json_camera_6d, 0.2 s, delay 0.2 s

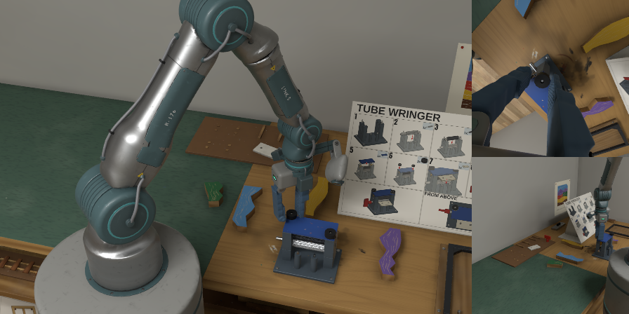R 148 130 1632, 3 79 62, 93 -25 27, 34. Base. Camera 1238, -3 -79 -62
{"arm": {"position": [0.148, 0.130, 1.632], "rotation": [-0.368, -0.563, 0.740, 0.929, -0.251, 0.272], "gripper": 0.034}, "base": [0.000, 0.000, 0.000]}

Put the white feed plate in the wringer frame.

{"arm": {"position": [0.147, 0.101, 1.609], "rotation": [-0.369, -0.563, 0.739, 0.929, -0.251, 0.273], "gripper": 0.034}, "base": [0.000, 0.000, 0.000]}
